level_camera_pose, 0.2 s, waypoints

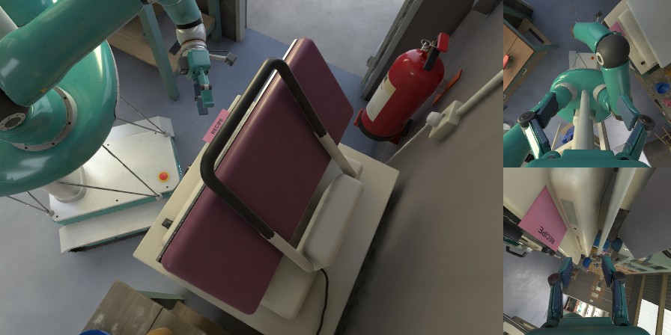R -101 741 456, 20 26 -94, 32 -93 -19, 50. L -262 280 583, 0 100 0, 28 0 -96, 96. Camera 827, 2 93 37, 100 -2 0
R475685364520526406532407481050 L434570396500600500528500404096

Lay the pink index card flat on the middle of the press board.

R473703366517521404527405485050
